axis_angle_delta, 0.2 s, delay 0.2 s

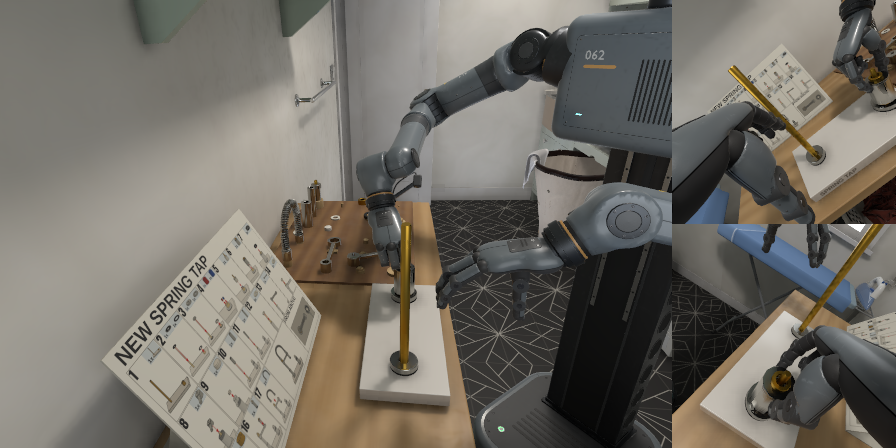R 486 -201 104, -16 10 -98, 59 81 -1, 23, tips 14 19 123, 26 73 125, 6 44 67, -13 41 59. L 540 46 185, 19 -18 -96, -68 69 -26, 96, tips 17 13 122, 29 -106 123, 6 -107 125, -18 -107 121. Base. Camera 983 374 570, -46 -78 -42, -85 53 -6

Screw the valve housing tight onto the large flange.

right position: -0.3 -0.2 -0.1; rotation: 0.02 -0.01 -1.00 41.4; gripper: 0.8; thumb: 0.8 3.0 -0.8; index: -0.3 -3.3 -1.2; middle: 0.0 0.1 -0.3; ring: 0.0 0.1 -0.1
left position: 0.1 0.0 0.0; rotation: 0.91 0.14 0.39 0.1
base: 0.0 0.0 0.0
